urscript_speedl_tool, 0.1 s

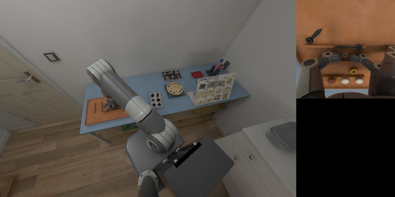R -340 932 506, -1 100 0, -98 -1 -20, 19, tips 0 -22 157, 30 121 160, 0 20 160, -30 124 158. Base. Head -34 57. Camera 939, 0 83 55, 100 0 0

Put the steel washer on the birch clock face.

speedl(in_tool([0.000, 0.000, 0.000, 0.00, 0.00, 0.00]), a=5)
rq_move(238)
set_thumb([0.000, 0.000, 0.000])
set_index([0.000, 0.000, 0.000])
set_middle([0.000, 0.000, 0.000])
set_ring([0.000, 0.000, 0.000])
set_base([0.000, 0.000, 0.00])
set_head([0.00, 0.00])
